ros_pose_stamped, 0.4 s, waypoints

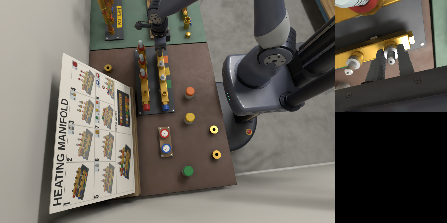R 459 -166 83, -1 0 -100, -1 -100 0, 22. Base. Camera 507 369 801, -6 -31 -95, -99 12 3
pose: {position: {x: 0.4595, y: -0.1661, z: 0.0828}, orientation: {x: -1.000, y: 0.005, z: 0.004, w: 0.001}}
gripper: {position: 0.0224}
base: {forward: 0.0000, left: 0.0000, turn_left: 0.000}

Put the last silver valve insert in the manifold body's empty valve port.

pose: {position: {x: 0.4601, y: -0.1661, z: 0.0803}, orientation: {x: -1.000, y: 0.005, z: 0.005, w: 0.001}}
gripper: {position: 0.0354}
base: {forward: -0.0001, left: 0.0000, turn_left: 0.000}
